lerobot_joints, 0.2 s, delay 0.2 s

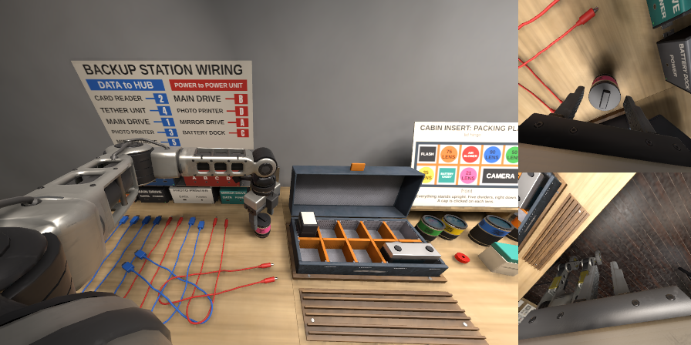R joints 84 80 -60 120 102 -111 42, 330 -351 272, 0 0 -100, 0 -100 0, 22. L joints 73 51 -85 102 78 -85 131, 441 232 72, 0 0 -100, 99 -17 0, 71. Torso joints 465. Base. Head 31 34. Camera 115 46 507, 70 43 -57, 52 -85 0
{"right_j1.pos": 84.2, "right_j2.pos": 80.3, "right_j3.pos": -60.2, "right_j4.pos": 119.9, "right_j5.pos": 101.7, "right_j6.pos": -111.3, "right_j7.pos": 41.8, "right_grip.pos": 20, "left_j1.pos": 73.2, "left_j2.pos": 51.0, "left_j3.pos": -84.6, "left_j4.pos": 101.5, "left_j5.pos": 78.2, "left_j6.pos": -84.7, "left_j7.pos": 131.1, "left_grip.pos": 65, "t1.pos": 465.4, "forward.pos": 0.0, "left.pos": 0.0, "turn_left.pos": 0.0, "pan.pos": 31.4, "tilt.pos": 34.5}

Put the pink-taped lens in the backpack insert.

{"right_j1.pos": 84.2, "right_j2.pos": 80.4, "right_j3.pos": -60.2, "right_j4.pos": 119.9, "right_j5.pos": 101.7, "right_j6.pos": -111.3, "right_j7.pos": 41.8, "right_grip.pos": 20, "left_j1.pos": 72.4, "left_j2.pos": 50.8, "left_j3.pos": -84.9, "left_j4.pos": 101.1, "left_j5.pos": 77.5, "left_j6.pos": -83.8, "left_j7.pos": 130.9, "left_grip.pos": 65, "t1.pos": 465.4, "forward.pos": 0.0, "left.pos": 0.0, "turn_left.pos": 0.0, "pan.pos": 31.3, "tilt.pos": 34.5}
